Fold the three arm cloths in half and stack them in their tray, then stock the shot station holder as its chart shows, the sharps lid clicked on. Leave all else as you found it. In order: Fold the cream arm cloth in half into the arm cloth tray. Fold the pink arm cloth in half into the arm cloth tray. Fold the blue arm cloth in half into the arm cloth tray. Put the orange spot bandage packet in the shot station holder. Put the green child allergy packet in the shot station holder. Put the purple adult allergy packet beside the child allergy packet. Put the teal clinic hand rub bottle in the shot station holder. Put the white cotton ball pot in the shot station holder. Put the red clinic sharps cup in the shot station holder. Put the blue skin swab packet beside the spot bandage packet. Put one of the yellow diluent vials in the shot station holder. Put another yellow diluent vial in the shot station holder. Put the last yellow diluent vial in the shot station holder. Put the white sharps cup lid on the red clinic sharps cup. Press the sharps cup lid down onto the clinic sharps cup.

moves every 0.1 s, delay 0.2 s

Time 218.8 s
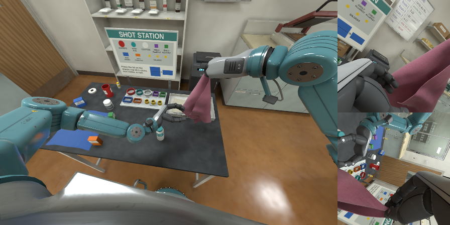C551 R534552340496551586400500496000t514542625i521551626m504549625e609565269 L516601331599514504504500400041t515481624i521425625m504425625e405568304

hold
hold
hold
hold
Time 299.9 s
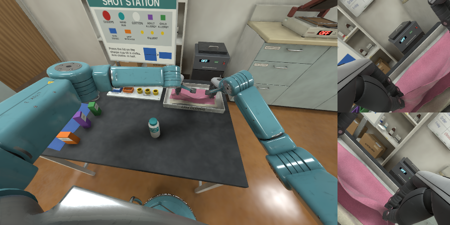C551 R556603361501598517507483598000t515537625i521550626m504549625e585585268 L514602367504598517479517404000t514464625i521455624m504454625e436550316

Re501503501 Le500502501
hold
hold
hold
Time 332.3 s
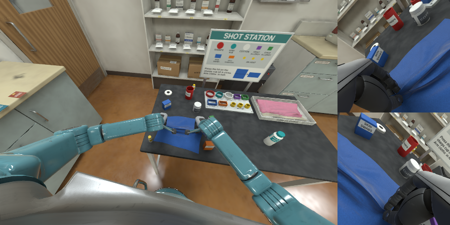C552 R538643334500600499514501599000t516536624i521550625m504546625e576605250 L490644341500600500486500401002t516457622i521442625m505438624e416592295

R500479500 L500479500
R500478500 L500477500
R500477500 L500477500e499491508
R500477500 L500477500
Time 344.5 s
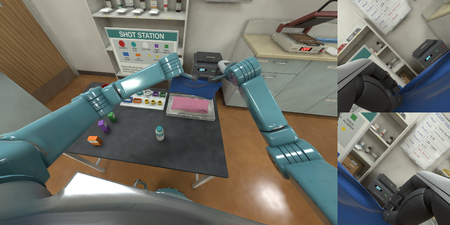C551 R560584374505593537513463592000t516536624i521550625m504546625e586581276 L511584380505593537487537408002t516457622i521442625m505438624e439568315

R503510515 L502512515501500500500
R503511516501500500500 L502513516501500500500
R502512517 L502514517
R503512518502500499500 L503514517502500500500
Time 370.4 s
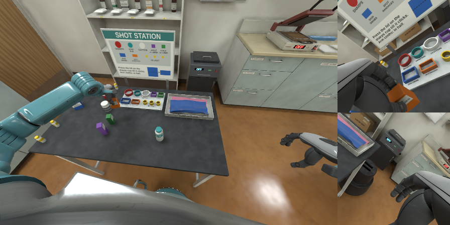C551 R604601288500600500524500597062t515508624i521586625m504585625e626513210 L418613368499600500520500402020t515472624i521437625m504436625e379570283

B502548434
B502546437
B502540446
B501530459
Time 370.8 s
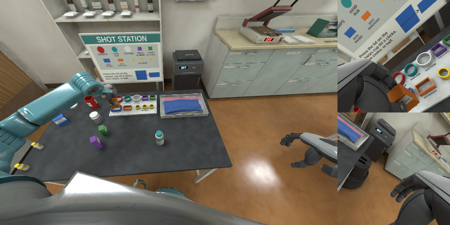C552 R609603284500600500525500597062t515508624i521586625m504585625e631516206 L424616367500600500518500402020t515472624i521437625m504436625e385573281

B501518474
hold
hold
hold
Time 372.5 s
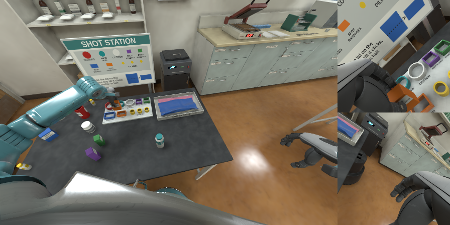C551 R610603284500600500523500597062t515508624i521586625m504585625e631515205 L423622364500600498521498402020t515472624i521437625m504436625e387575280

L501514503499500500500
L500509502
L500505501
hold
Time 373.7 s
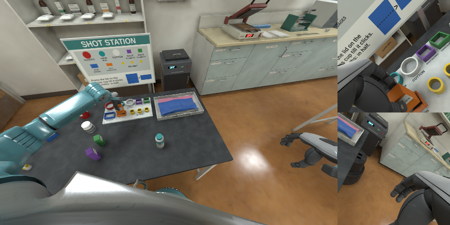C551 R610603284500600500523500597062t515508624i521586625m504585625e631515205 L424631366500600496521496402020t516471624i521437625m504436625e390579281

L500506499
L500506500
L500499500
L500498500
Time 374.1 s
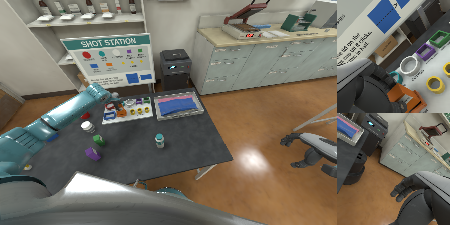C551 R610603284500600500523500597062t515508624i521586625m504585625e631515205 L424633366500600496522496402020t516472624i521437625m504436625e391580281

hold
hold
hold
hold
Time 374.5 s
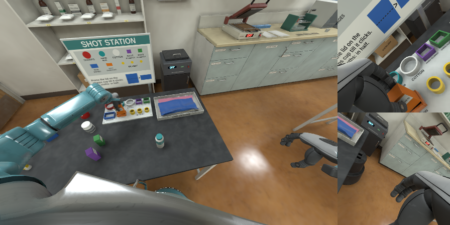C551 R610603284500600500523500597062t515508624i521586625m504585625e631515205 L424633366500600496521496402020t516471624i521437625m504436625e391580281

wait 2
L499500499t500493498i500505499
L498500499
hold
L500500500500501501500
L501501500500501502500
L501501500500501503500
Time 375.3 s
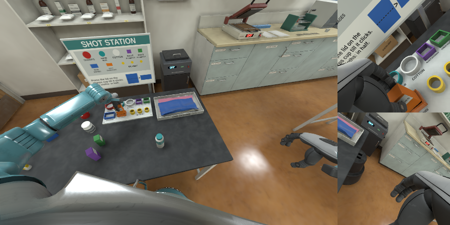C551 R610603284500600500523500597062t515508624i521586625m504585625e631515205 L423633366501600496521496402020t516471624i521437626m504436626e390580281

L502501500500501503500
L502501500500501503500
L502501500500501503500
L501500500500501503500
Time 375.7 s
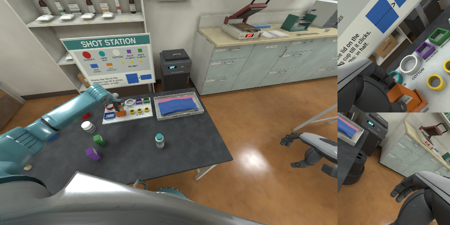C551 R610603284500600500523500597062t515508624i521586625m504585625e631515205 L424633366497600496520496402020t516471624i521437626m504436626e391580281

L501501500
L501502500500500501500
L500503500500500501500
L500503500
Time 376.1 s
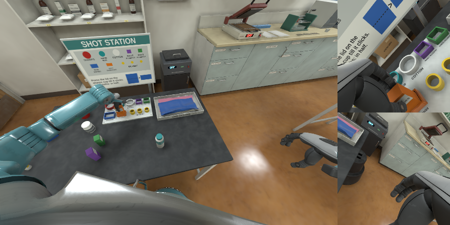C551 R610603284500600500523500597062t515508624i521586625m504585625e631515205 L424633366493600496519497402020t516471624i521437626m504436626e392581282

L500503500
L500504500
L500505500
L500505500
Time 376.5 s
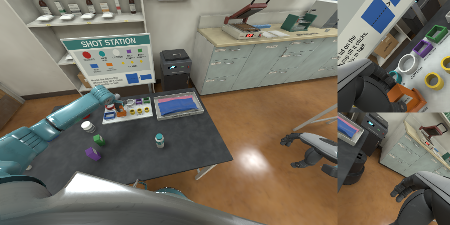C551 R610603284500600500523500597062t515508624i521586625m504585625e631515205 L424635366492600496519497402020t516471624i521437626m504436626e392581282

L500504500
L500504500
L500503500
L500502500
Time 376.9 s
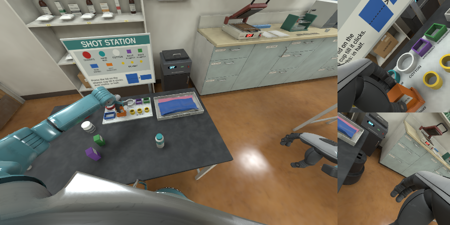C551 R610603284500600500523500597062t515508624i521586625m504585625e631515205 L424636366492600496519497402020t516471624i521437626m504436626e393582282

L500502500
hold
L500502500
hold
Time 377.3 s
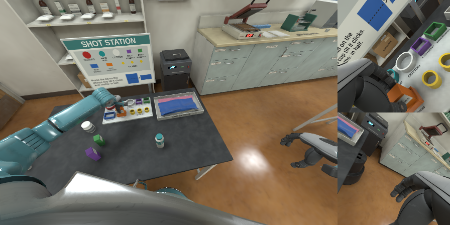C551 R610603284500600500523500597062t515508624i521586625m504585625e631515205 L424638366492600496519497402020t516472624i521437626m504436625e393582282

L500500500
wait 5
Lt500494499m500502499
Lt500497499i500502499m500501499
Lt500501500i500499500m500499500
hold
Lt500501500i500498500m500498500
Lt500502500i500498500m500497500
Lt500504500i500496500m500496500
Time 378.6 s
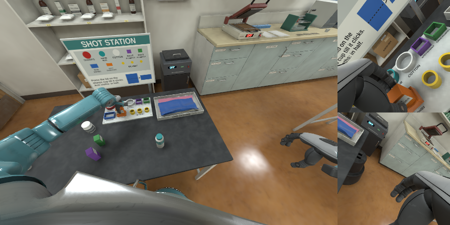C551 R610603284500600500523500597062t515508624i521586625m504585625e631515205 L424638366492600496519497402023t515473624i521436626m504435625e393582282

Lt500507500i500492500m500493500
Lt500505500
Lt500502500
hold
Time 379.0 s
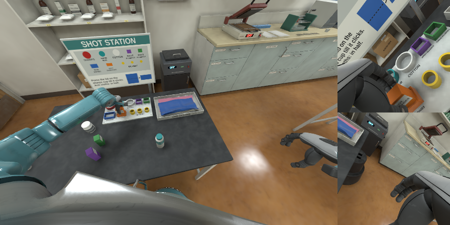C551 R610603284500600500523500597062t515508624i521586625m504585625e631515205 L424638366492600496519497402034t515478624i521429626m504429625e393582282

hold
L500497500
L500494500t500501500i500499500m500499500
L500489500
L500485499t500502500i500498500m500498500
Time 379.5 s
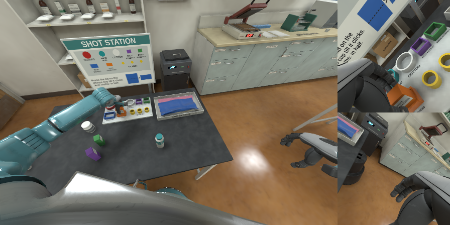C551 R610603284500600500523500597062t515508624i521586625m504585625e631515205 L424637366492600496519497402037t515479624i521427626m504427625e393582282

L499481498500501500500
L499480496500503500500t500502500
L497482492500506499500m500499500
L496487488500509499500
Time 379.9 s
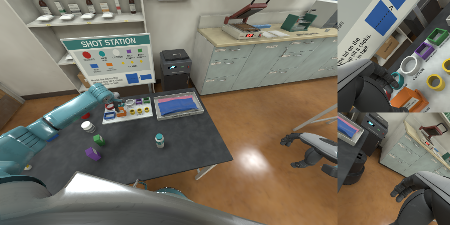C551 R610603284500600500523500597062t515508624i521586625m504585625e631515205 L424630365492600496518498402041t515481624i522425626m504425625e391580282

L494491484500511499500
L493494482500513499500t500501500i500499500m500499500
L493496481499514498500
L493496481499514498500t500501500
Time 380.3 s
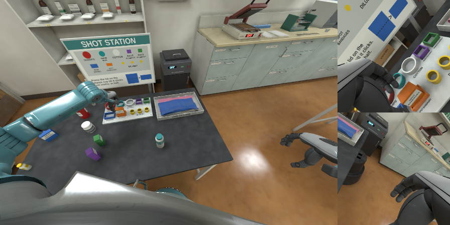C551 R610603284500600500523500597062t515508624i521586625m504585625e631515205 L422625360493600498504498400042t515482624i522425626m504424625e385574278

L493496481500514498500
L493496480500514499500i500499500m500499500
L493495480500514499500
L493495481500514498500t500502501
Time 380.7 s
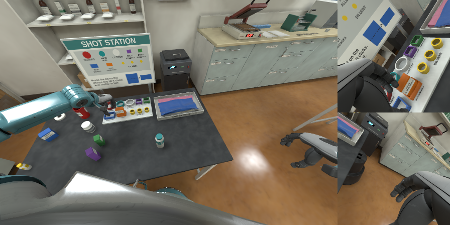C551 R610603284500600500523500597062t515508624i521586625m504585625e631515205 L419623352495600499484498401044t515483624i522424626m504424625e376563271

L493496481499514498500
L493496481499514499500t500501500i500499500m500499500
L493496481500514499500
L493495480500514498500t500501500
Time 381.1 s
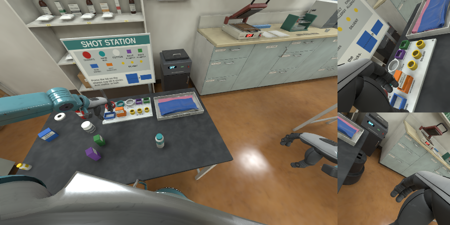C551 R610603284500600500523500597062t515508624i521586625m504585625e631515205 L417622345496600499466498406046t515484625i522423626m504423625e371546268

L494496480499514498500
L494496481499514498500i499499500m500499500e505469501
L493496482500513499500e501483493
L492496483500512499500i500499500e496498485
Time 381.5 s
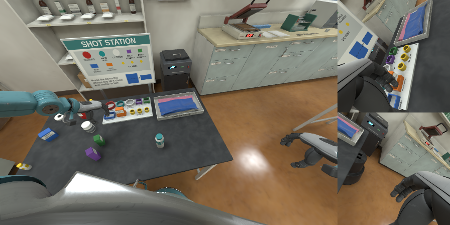C551 R610603284500600500523500597062t515508624i521586625m504585625e631515205 L414620335498600499445498416048t515485625i522422626m504422625e372527268

L493500482500513499500
L495504481500514499500
L495509480500515499500
L495513480499514499500
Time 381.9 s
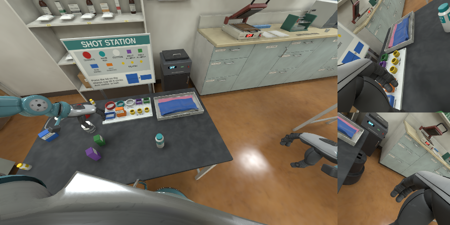C551 R610603284500600500523500597062t515508624i521586625m504585625e631515205 L411619329499600500433500426049t515486625i521421626m504421625e371524263

L495514482500513500500
L495512484500511500500
L496510487500510500500
L497508489500508500500
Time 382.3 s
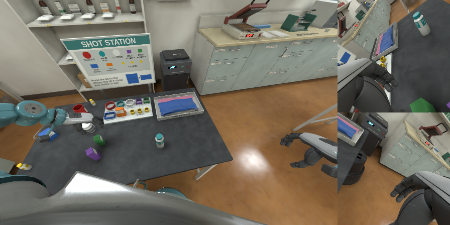C551 R610603284500600500523500597062t515508624i521586625m504585625e631515205 L409623321500600500420500440049t515486625i521421626m504421625e369528259

L497506493500505500500
L498504495499503501500
hold
L500500499
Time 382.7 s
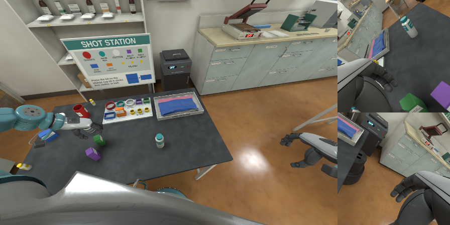C551 R610603284500600500523500597062t515508624i521586625m504585625e631515205 L407627316501600500413501450049t515486625i521421626m504421625e369530258

hold
hold
L500502500
L500505500t501498500i500501500m500501500
L500509500t500499500
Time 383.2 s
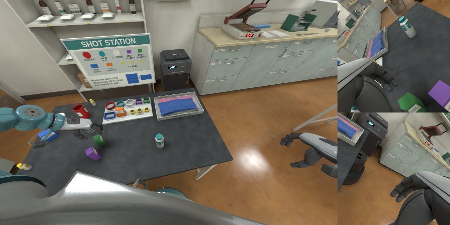C551 R610603284500600500523500597062t515508624i521586625m504585625e631515205 L407627316500600500413500451049t515486625i521421626m504421625e369530258

L500513500
L500517500500501500500t500495499i500503499m500502499
L500519500t500498500i500502500m500502500
L500518500t500496500i500503500
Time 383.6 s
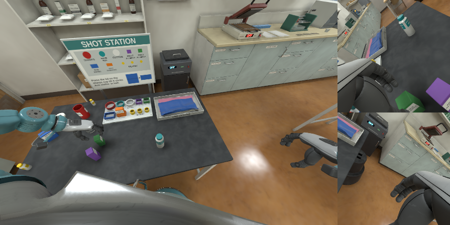C551 R610603284500600500523500597062t515508624i521586625m504585625e631515205 L407631316500600500413500451048t515485625i521422626m504422625e369532259

L500515500t500501500i500501500
L500511500t500501500m500501500
L500507500t500501500
hold
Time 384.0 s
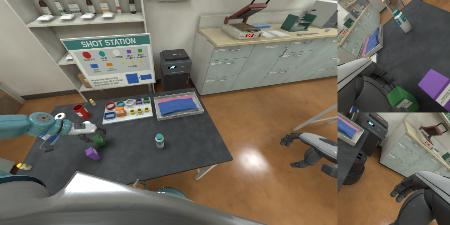C551 R610603284500600500523500597062t515508624i521586625m504585625e631515205 L407638316500600500413500451042t515481624i521425625m504424625e369537262

hold
hold
Lt500495500i500504500m500505500
hold
Lt500495500i500504500m500505500
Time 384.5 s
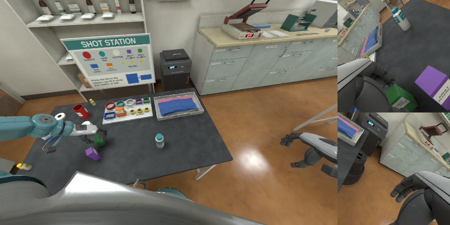C551 R610603284500600500523500597062t515508624i521586625m504585625e631515205 L407640316500600500413500451043t515482624i521425625m504424625e369538262

Lt500495500i500504500m500505500
Lt500495500i500504500m500505500
Lt500495500i500504500m500505500
Lt500495500i500504500m500505500
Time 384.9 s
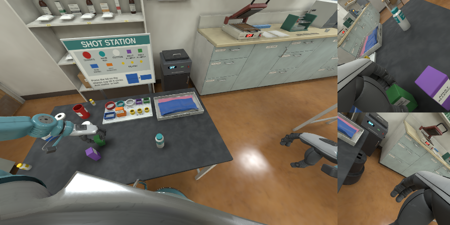C551 R610603284500600500523500597062t515508624i521586625m504585625e631515205 L407640316500600500413500451033t515477625i521429625m504430625e369538262

Lt500500499i500504500m500501500
Lt500496499i500501500m500501499
Lt500491498i500503499m500502499
Lt501489498i500504499m500503499
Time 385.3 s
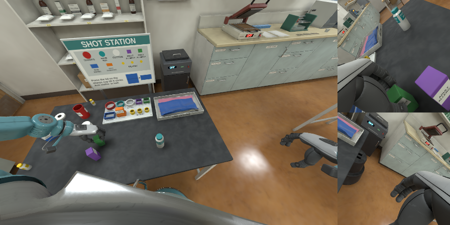C551 R610603284500600500523500597062t515508624i521586625m504585625e631515205 L407640316500600500413500451025t515474625i521434625m504434626e369538262

hold
Lt501490498i499505499m501505499
hold
hold
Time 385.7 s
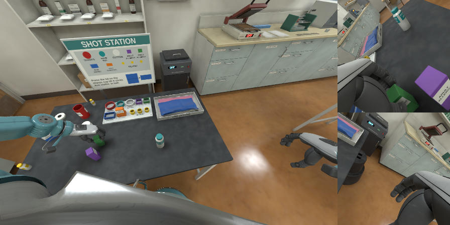C551 R610603284500600500523500597062t515508624i521586625m504585625e631515205 L407640316500600500413500451023t515472624i521433625m504434626e369538262

hold
L500498500
L500495500
L500490500
L500486500
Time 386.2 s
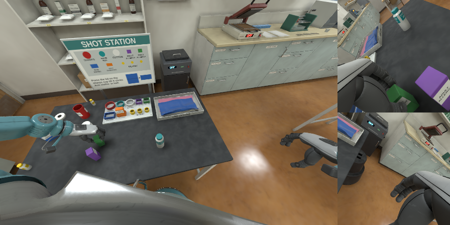C551 R610603284500600500523500597062t515508624i521586625m504585625e631515205 L407639316500600500413500451023t516472625i521434625m504434626e369538262

L500481500
L500477500
L500472500
L501469501
